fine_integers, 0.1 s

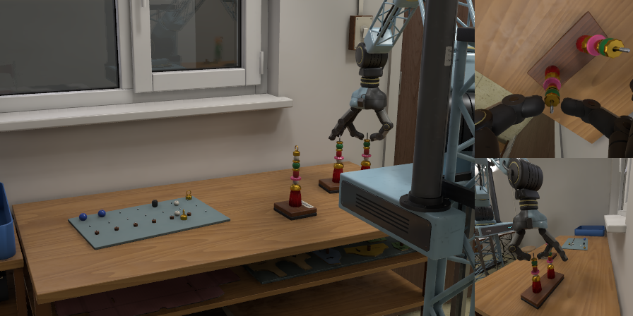R 746 -254 163, 0 0 -100, 81 58 0, 20, tips 0 -24 158, 30 108 169, 0 19 160, -30 108 169. Base. Camera -875 940 629, 88 -39 -26, -41 -91 0
74642,-25382,16311,14364,27928,57,2006,0,-2418,15815,3034,10830,16922,0,1918,16004,-3034,10777,16933,0,0,0

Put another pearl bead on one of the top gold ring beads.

74645,-25392,16326,14363,27927,57,2301,0,-2392,15815,3034,12230,15922,0,2181,16005,-3034,12077,15933,-4,-1,1
